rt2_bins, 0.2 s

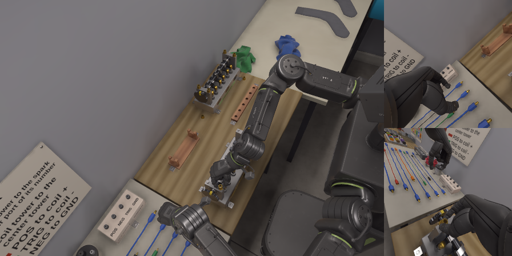R 439 230 177, -11 23 -97, 90 44 0, 3, tips 15 28 104, 15 48 106, 6 38 52, -9 36 47, -18 35 42. L 524 400 210, 1 0 -100, -100 10 -1, 20, tips 13 -17 104, 13 -62 105, 6 -36 62, -9 -34 56, -18 -33 50. Base. Camera 275 560 1108, 33 -45 -83, -88 -46 -10

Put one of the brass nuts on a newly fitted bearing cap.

0 128 127 125 127 124 128 254 128 128 128 128 128 128 128 128 128 128 128 128 128 128 128 128 128 128 128 128 128 191 128 128 128 128 128 128 128 128 128 128 128 128 128 128 128 128 128 128
